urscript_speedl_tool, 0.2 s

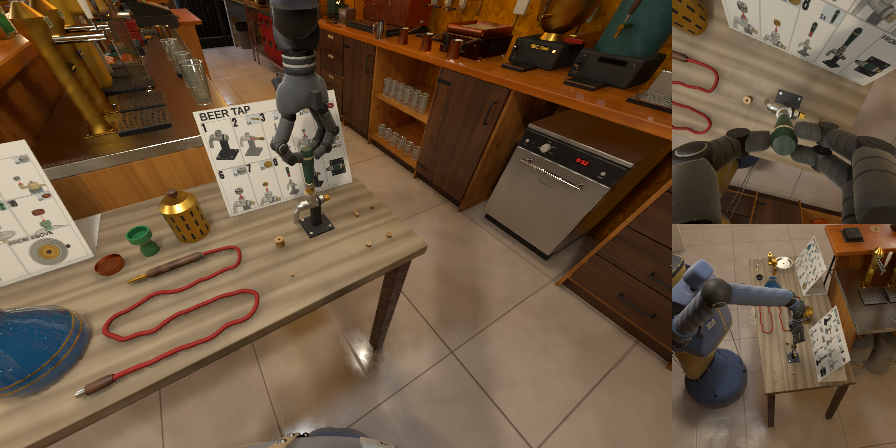R -66 311 530, 0 100 0, 73 0 69, 22, tips 0 -26 159, 15 20 160, -15 18 160. Head 2 45. Camera 540, 0 71 71, 100 0 0

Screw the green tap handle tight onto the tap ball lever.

speedl(in_tool([0.002, -0.001, 0.008, -0.01, -0.02, 1.85]), a=5)
rq_move(242)
set_thumb([0.000, 0.008, 0.000])
set_index([0.000, -0.006, -0.001])
set_middle([0.000, -0.008, -0.007])
set_head([0.00, 0.00])
